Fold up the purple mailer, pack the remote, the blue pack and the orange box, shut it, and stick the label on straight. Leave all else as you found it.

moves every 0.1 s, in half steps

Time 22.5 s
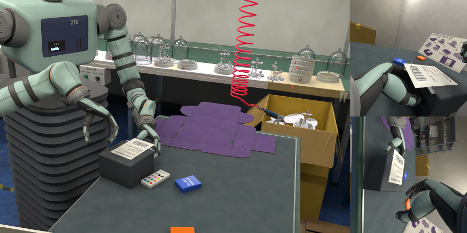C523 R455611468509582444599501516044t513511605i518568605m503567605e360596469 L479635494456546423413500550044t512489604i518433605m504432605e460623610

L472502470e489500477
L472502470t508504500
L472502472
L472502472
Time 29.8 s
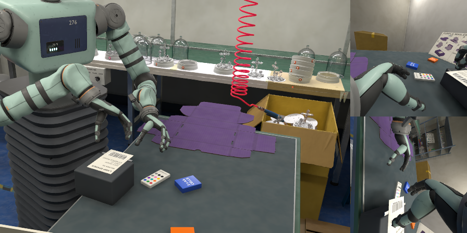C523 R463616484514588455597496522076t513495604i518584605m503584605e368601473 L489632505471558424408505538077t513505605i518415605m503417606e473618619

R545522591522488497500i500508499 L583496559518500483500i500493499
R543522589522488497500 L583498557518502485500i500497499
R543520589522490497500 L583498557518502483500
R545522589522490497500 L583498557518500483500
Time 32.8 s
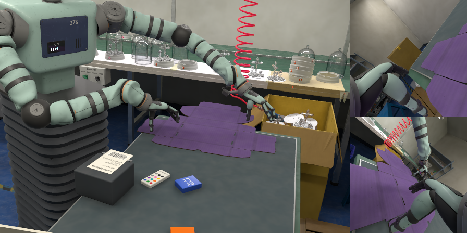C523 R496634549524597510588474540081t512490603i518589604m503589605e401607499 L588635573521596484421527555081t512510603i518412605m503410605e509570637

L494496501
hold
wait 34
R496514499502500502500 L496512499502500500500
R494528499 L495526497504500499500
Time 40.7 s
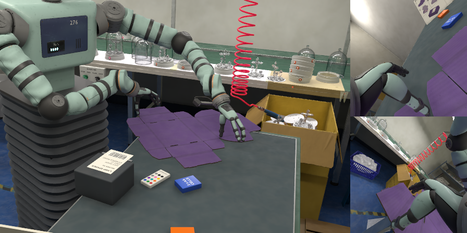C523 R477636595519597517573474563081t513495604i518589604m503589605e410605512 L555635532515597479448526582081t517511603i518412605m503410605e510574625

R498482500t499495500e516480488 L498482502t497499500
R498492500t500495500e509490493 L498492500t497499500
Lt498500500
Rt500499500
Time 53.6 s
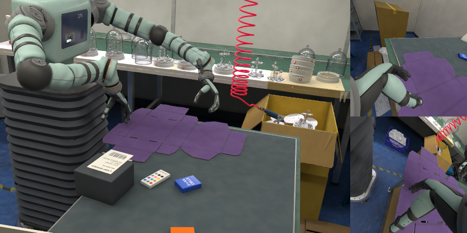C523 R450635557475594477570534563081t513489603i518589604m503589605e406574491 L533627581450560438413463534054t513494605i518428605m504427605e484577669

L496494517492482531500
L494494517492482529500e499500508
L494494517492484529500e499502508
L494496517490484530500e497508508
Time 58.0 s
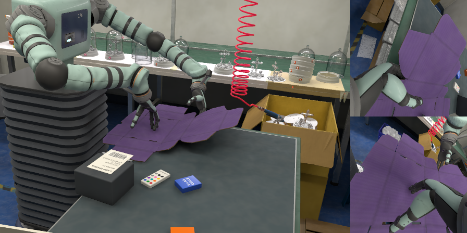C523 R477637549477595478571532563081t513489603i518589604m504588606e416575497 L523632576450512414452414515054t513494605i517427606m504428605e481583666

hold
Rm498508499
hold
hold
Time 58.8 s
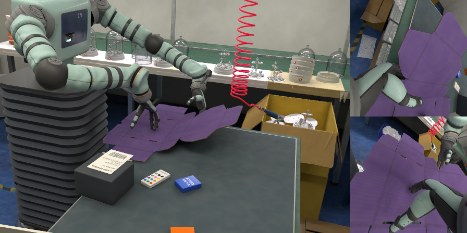C523 R477638549477595478570532564081t513489603i518589604m504588605e416575497 L523631576450513414452414515053t513494605i518428605m503428605e479586665

Rm498509499 L496496499e478536485
Le475536479
Rm498510499 Li500506500m501500500e474534475
Le474530473
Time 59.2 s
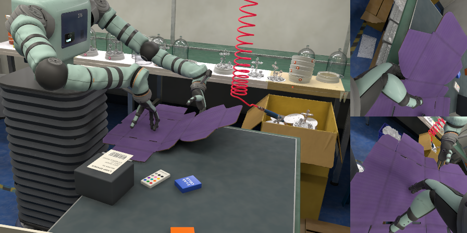C523 R477638549477595478570532564081t513489603i518589604m504589605e416575497 L523631576450513414452414515053t513494605i518428605m503428605e474594662

Le476526469
Li499505499e475522465
Rm498510498 Le480514471
hold
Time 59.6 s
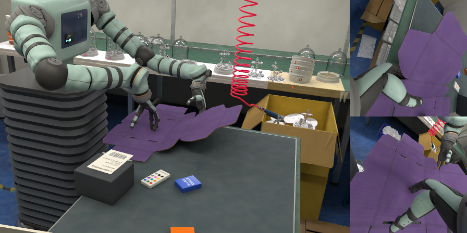C523 R477638549477595478570532564081t513489603i518589604m504589605e416575497 L523631576450513414452414515054t513494605i518428605m504428605e469599656

Rm498510498
Rm498510498
hold
L496496501i499505501
Rm498511499 L489482506500500500500
L479466511502498498500
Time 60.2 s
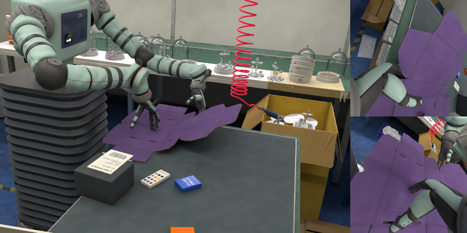C523 R477638549477595478570532564081t513489603i518589604m504589605e416575497 L522630576450513414452414515055t513494605i517427605m504427605e468600657

L467464513496498486500i500506500e481530549
R496508499497502505500 L458468514490500473500e471540556
Rm497511498 L458478514490502469500e464542543
L463488513490502471500m499504500
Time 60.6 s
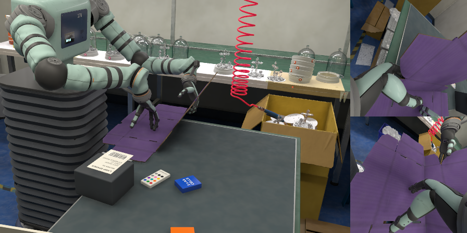C523 R477637549477595478571532563081t513489603i518589604m504590606e416575497 L514624579453518413438424518054t513494605i518430605m504425605e462608667

L469492510490502471500i499502500m499504499
L469494510490500471500
L469498512488500469500i499500500m499505499
L467502513487502467500
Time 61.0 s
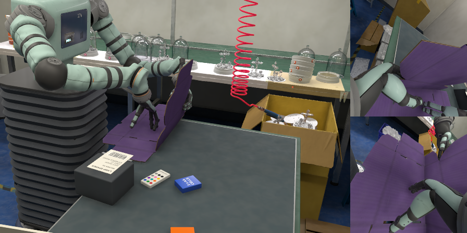C523 R477637548477595478571532563081t513489603i518589604m504590606e416575497 L508623581458521412422442524053t513494605i517431605m504426605e452616672

L467506511489500467500i500499500
Rm497510497 L469506512489500467500i500498500m499506500
L473508512490500469500i501497500m498506500
L477510509490500473500
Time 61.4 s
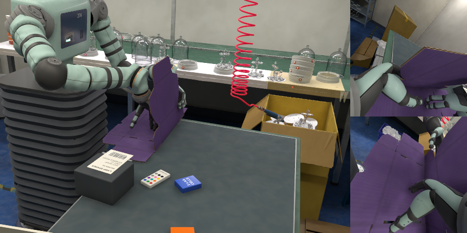C523 R477638548477595478571532563081t513489603i518589604m504590605e416575497 L501625583463524410410466527053t513494605i517429605m504427605e441621675

R498508500 L477512509492500475500
L479512509492500475500e468510515
L485508506494500485500m499507499
Rm497510499 L496504503500500498500
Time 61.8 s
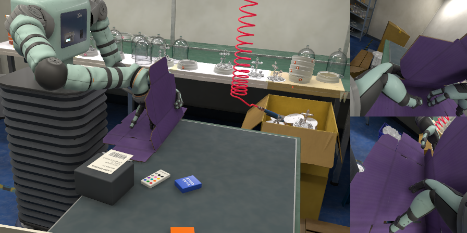C523 R477638548476595478570532563081t513489603i518589604m504590604e416575497 L498626584468525409406484529055t513494605i518428605m503424605e434624678

L522496495506500513500m499509499
L551490487510500529500m499510499
L573498486511500535500
Rm497509499 L584508494511500533500
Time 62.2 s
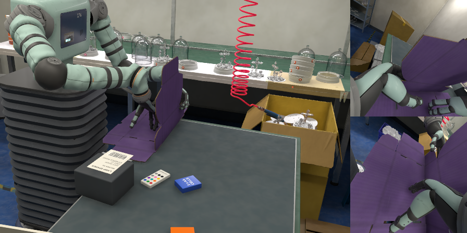C523 R477637549477595478571532563081t513489603i518589604m503590605e417575497 L507626581463524410410466528051t513494605i518428605m503432605e446619674

L572500526508500511500m500501500
L551488564506502487500m500499500
L542484581505502475500m501498500
L535482580502502473500t500501500i500499500m501495500
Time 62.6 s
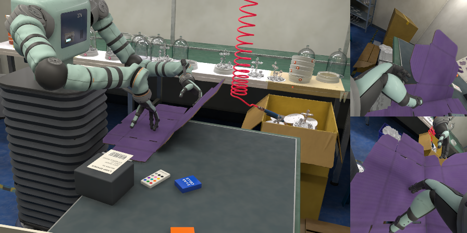C523 R477637549477595478570532563081t513489603i518589604m503590605e416575497 L520625593463530412409468528051t513494605i518428605m503432605e454614679

L497478563500506470500t500507500i500493500m501489501
Rm497510498 L454474545497512466500t500508500i500492500m500489501e453522543
L432474536497512466500m500492500e441526539
L425476531497512466500e438524537
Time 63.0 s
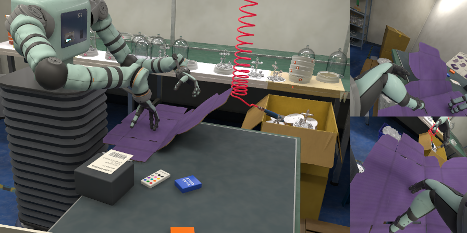C523 R477637549477595478571532563081t513489603i518589604m503589605e416575497 L513620604466538414406491534067t513501605i518421605m503421606e446617689

L422486521495514466500
L420498509495514466500
Rm498510498 L419508497495514466500
L420518489495514466500
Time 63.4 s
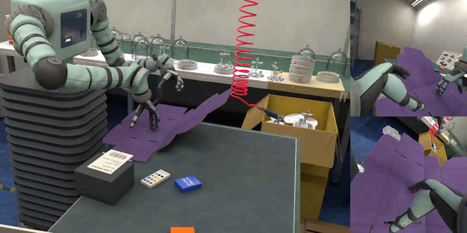C523 R477637549477595478571532563081t513489603i518589604m503590605e417575497 L496620607469545417411517543070t513502605i518420605m503420605e430622694

L421522487495514466500e426520492
L421520487497514466500e428516490
L423520486497514466500
L423520486497514466500
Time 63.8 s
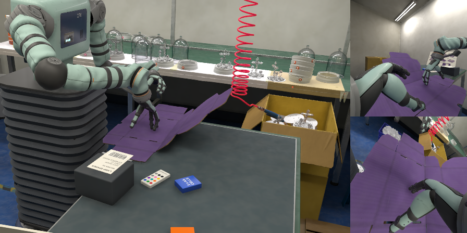C523 R477637549477595478571532563081t513489603i518589604m503590605e417575497 L478625604474551418424540550070t513502605i518420605m503420605e414625692

L425520486497514466500
L427520486495514466500
L427520486495514466500e436498489
L427520486497512466500e445494499
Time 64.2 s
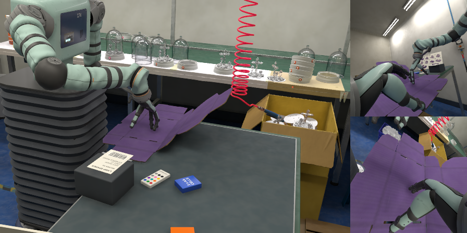C523 R477637549477595478571532563081t513489603i518589604m503590605e417575497 L462630601480555419442560555070t513502605i518420605m503420605e400626690

Rm498510498 L431524485497512466500e461492511
L437534484497514466500e468494504
L457552480497514466500e494500499
L481570478497514466500e520506495
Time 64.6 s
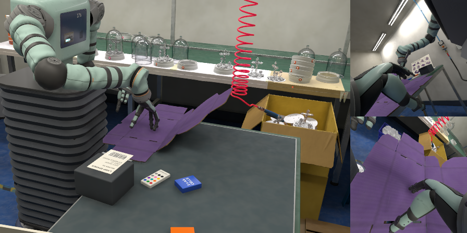C523 R477637549477595478571532563081t513489603i518589604m503590605e417575497 L449638596488558419465574558070t513502605i518420605m503420605e393624691

L501580480497514466500e539510487
L511582480497512466500e552510483
L518584481499512464500e562510481
Rm498509499 L524578483499512466500e558510468
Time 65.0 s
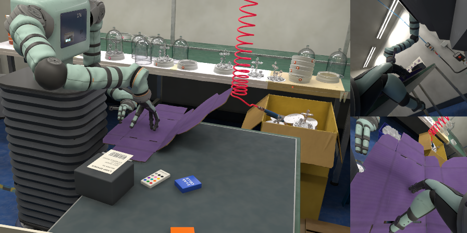C523 R477637549477595478571532563081t513489603i518589604m503590605e417575497 L450657592495558419492581558070t513502605i518420605m503420605e403627687

L538542483497502478500e541508462
L546502482495492493500
L525472492504492499500
L497450505514496500500e503492550
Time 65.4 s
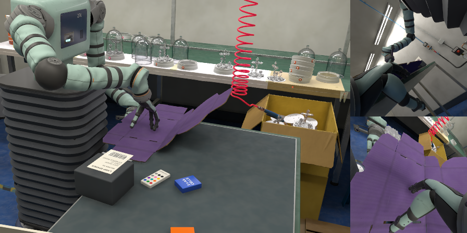C523 R477637549477595478571532563081t513489603i518589604m504590605e417575497 L458660588502557418499582557069t513502605i518420605m503420605e409628682

L491444507520500499500
L501446504520500501500
L506448501520500501500m500496500
L508450501522500501500
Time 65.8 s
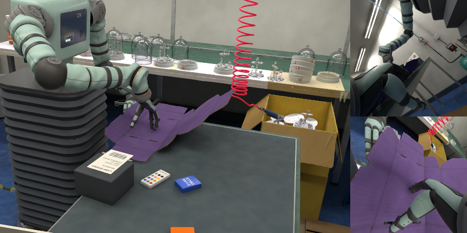C523 R477637549477595478571532563081t513489603i518589604m503590605e416575497 L457649590502570429498571570068t513502605i518420605m503422606e417624695

L514452498524498501500m500495499
L520456495524494501500
Rm500506499 L521458493525492503500m499495499
L523460493527492502500
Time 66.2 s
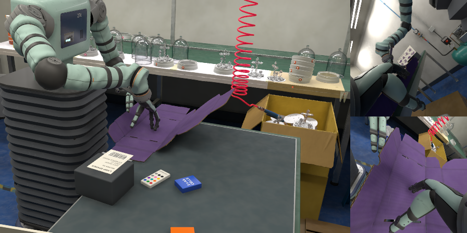C523 R477637549477595478571532563081t513489603i518589604m502592605e416575497 L460640590504582443495557582069t513502605i518420605m504421605e428621698

L527466492529492502500
Rm500505499 L529472492529490504500
Rm500504499 L527476490527490504500m498496499
L527478490527490504500
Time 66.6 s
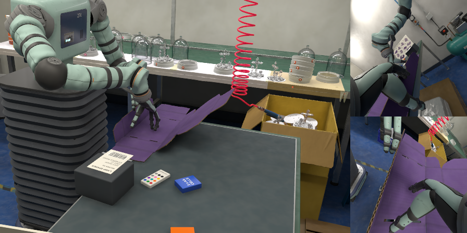C523 R477637549477595478571532563081t513489603i518589604m503592604e417575497 L466634588505592461489539591069t513502605i518420605m504420605e434621691

Rm500504500 L527484490529492504500m498496499
Rm500503500 L525490490529492504500
L525492490529492506500e540490452
Rm501502501 L523492489527492506500m498497500e538488452
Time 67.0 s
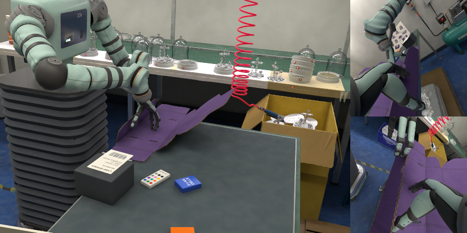C523 R477638549477595478571532563081t513489603i518589604m503592604e417575497 L471632587503598481482519597070t513502605i518420605m504419605e444619682

L515494494519494503500
L504498501
Rm500501501 L473502524
L442504550m497497500
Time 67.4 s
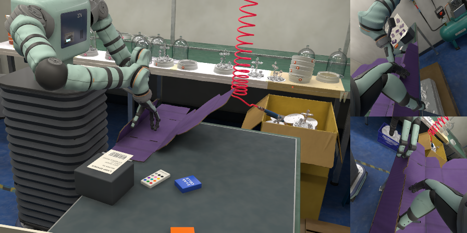C523 R477637548477595478571532563081t513490603i518589604m504592605e417575497 L470631588502599489479511597071t513502605i518420605m503417605e446618680

Rm500501501 L436522561
Rm500500501 L445540558m499501501
L465534539
L484516518m501503500
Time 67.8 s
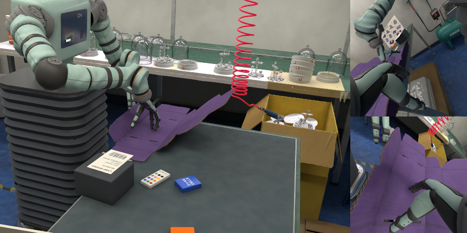C523 R477637549477595478571532563081t513489603i518589604m503591605e417575497 L459637599502599489479511597071t513502605i518420605m502417605e435621692

Rm501499501
Lm502502500
Rm501499502
hold
Rm501499502
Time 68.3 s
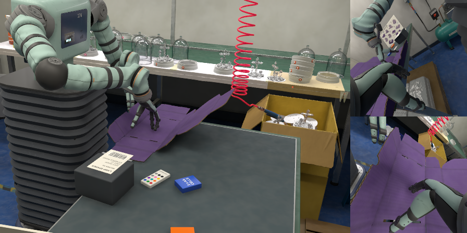C523 R477637549477595478571532563081t513489603i518589604m503591606e417575497 L458638600502599489479511597070t513502605i518420605m504419605e434621693

hold
Rm501498501
L502500498
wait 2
Rm501498501
hold
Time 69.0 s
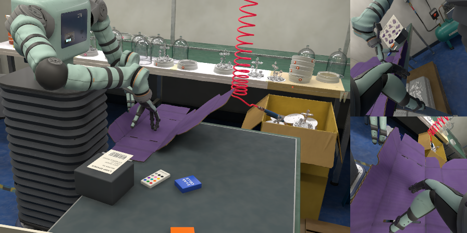C523 R477637549477595478571532563081t513489603i518589604m503591605e417575497 L459638600502599489479511597070t513502605i518420605m504420605e434621693

Rm501497501 L501494510502504500500
L511486533504514499500
Rm501497501 L519482552508522501500e538468543
L522484558510526501500
